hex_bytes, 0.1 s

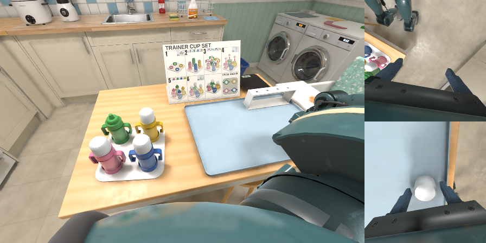R 457 486 365, 0 100 0, 33 0 -94, 72. L -429 148 -73, 0 100 0, -85 0 -53, 110. Base. Head -32 45. Camera 520, 0 71 71, 100 0 0

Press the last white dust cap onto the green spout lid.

800800800800800800943800800800800800800000800800800800800
